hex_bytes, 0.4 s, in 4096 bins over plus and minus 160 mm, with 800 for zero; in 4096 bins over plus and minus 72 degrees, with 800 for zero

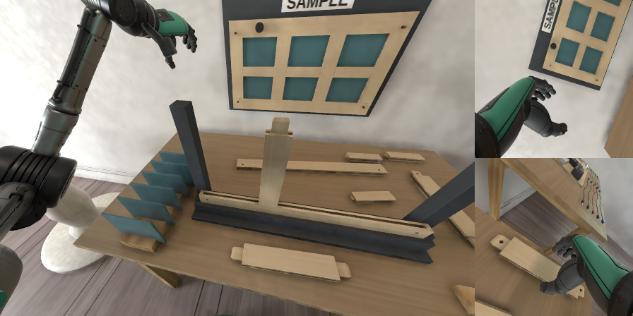R 808 444 160, -2 100 2, 98 3 -18, 72, tips 15 4 125, 21 91 126, 4 91 125, -12 91 122, -28 93 108. L -167 68 556, -18 72 67, -65 43 -63, 66, tips 15 -6 124, 21 -88 126, 4 -87 126, -12 -88 122, -28 -89 109. Base. Head 12 31. Camera 1263, -2 65 76, 100 4 0

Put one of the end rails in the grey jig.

7CB82681B80080080040D8008008008008008008008008008008008008008008008008008008008008004EC800800800800800800800800800800800800800800800800800800800800
